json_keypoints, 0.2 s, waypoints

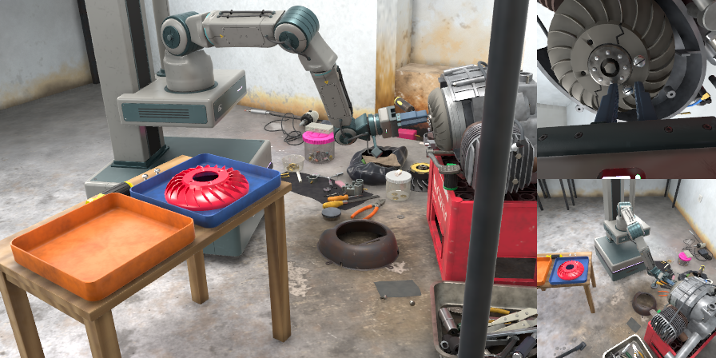R 752 25 408, 98 12 17, 4 70 -72, 20. Base. Camera 746 -1589 952, -25 87 -42, 97 25 -6
{"arm": {"points": [635.2, 10.2, 387.5, 751.7, 10.8, 422.7, 753.3, 38.9, 393.8]}, "base": [0.0, 0.0, 0.000]}

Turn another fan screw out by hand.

{"arm": {"points": [634.8, 10.9, 387.2, 750.5, 19.3, 421.2, 753.5, 32.3, 395.0]}, "base": [-0.1, 0.0, 0.000]}
